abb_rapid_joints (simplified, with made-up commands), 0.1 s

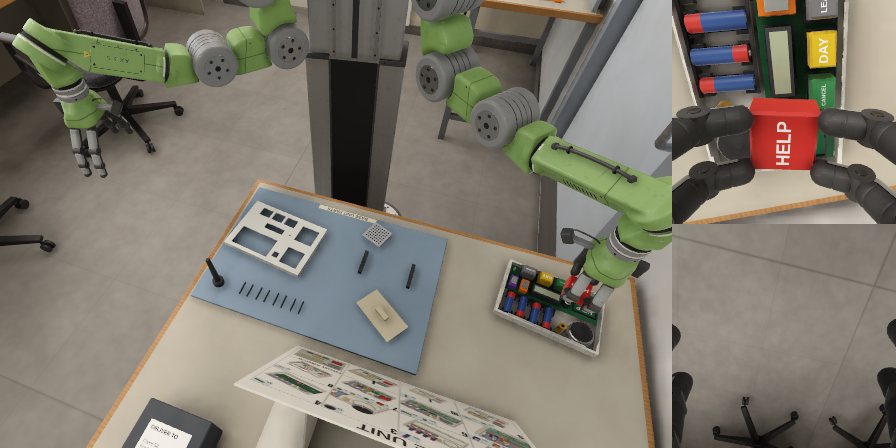R joints 52 -18 95 38 112 157 54, 336 -521 947, 0 0 -100, 99 11 0, 126, tips 18 -74 147, 18 74 147, -18 74 147, -18 -74 147. L joints 41 17 60 28 50 -134 -15, 477 538 883, -1 -1 -100, -92 40 0, 35, tips 18 26 130, 18 -25 131, -18 -26 131, -18 25 131. Torso joints 671. Base. Camera 922 140 1579, -59 -12 -80, -19 98 0
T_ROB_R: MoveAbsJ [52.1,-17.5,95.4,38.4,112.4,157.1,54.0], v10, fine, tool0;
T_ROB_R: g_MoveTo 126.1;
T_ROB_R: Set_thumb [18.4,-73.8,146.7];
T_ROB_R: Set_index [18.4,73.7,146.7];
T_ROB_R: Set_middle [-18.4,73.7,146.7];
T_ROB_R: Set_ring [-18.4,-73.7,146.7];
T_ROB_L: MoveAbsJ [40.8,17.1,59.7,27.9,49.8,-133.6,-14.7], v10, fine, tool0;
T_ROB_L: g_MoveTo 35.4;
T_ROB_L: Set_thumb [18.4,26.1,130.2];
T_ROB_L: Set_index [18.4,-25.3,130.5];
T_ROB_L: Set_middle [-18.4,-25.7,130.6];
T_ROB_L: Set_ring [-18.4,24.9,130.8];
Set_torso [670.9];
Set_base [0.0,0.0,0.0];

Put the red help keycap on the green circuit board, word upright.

T_ROB_R: MoveAbsJ [52.1,-17.5,95.3,38.4,112.4,157.0,54.0], v10, fine, tool0;
T_ROB_R: Set_middle [-18.4,73.6,146.7];
T_ROB_L: MoveAbsJ [43.8,22.9,50.9,27.5,44.6,-126.3,-17.5], v400, fine, tool0;
T_ROB_L: g_MoveTo 20.7;
T_ROB_L: Set_thumb [18.4,22.2,128.4];
T_ROB_L: Set_index [18.4,-17.5,127.6];
T_ROB_L: Set_middle [-18.4,-17.8,127.7];
T_ROB_L: Set_ring [-18.4,16.0,127.6];
Set_base [0.0,-0.1,0.0];
